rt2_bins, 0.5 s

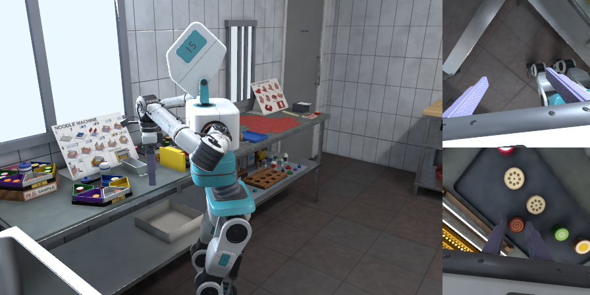R 286 -691 890, 0 0 -100, -20 -98 0, 40. L 300 320 1106, 0 0 -100, 0 -100 0, 128. Base. Camera 250 1572 1626, -15 -93 -32, -99 16 0

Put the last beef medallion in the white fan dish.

0 128 128 129 128 128 128 187 128 128 128 128 128 128 0 128 128 128
